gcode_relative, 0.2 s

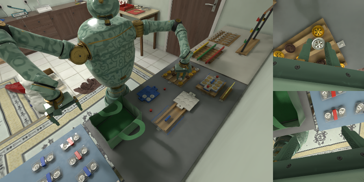R 309 -455 215, 0 0 -100, 0 -100 0, 110. L 462 338 50, 0 0 -100, -71 -71 0, 33. Base. Camera 811 -423 741, -53 44 -73, 68 73 -6

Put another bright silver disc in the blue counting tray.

T2 G91 G1 X-18.4 Y-41.5 Z0.4 A0.0 B0.0 C0.0 S28.9
